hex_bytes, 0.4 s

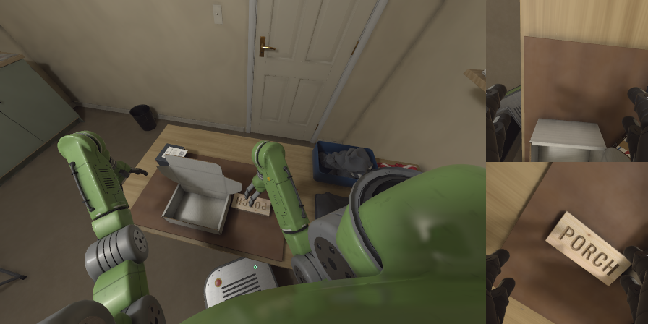R 87 612 291, 6 100 1, -90 6 -43, 125, tips 18 -71 147, 18 70 147, -18 70 147, -18 -70 147. L -449 593 304, 0 100 0, 14 0 99, 126, tips 18 74 147, 18 -74 147, -18 -74 147, -18 74 147. Base. Camera 1540, 0 81 59, 100 0 0

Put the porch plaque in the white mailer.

6867EF99881A8490EA35E8008087F88007CC7F98007CC7F98008347F980280C806800800800000800800800800800800800800800800800800800800800
